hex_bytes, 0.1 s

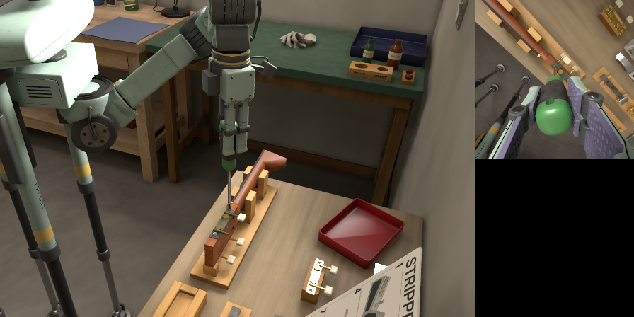R -4 413 665, 0 100 -3, 41 -3 -91, 33. Base. Camera 689, 1 57 82, 100 -3 0

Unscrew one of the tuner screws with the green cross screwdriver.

7FE8077D27FE7FE7F4CE1800800800
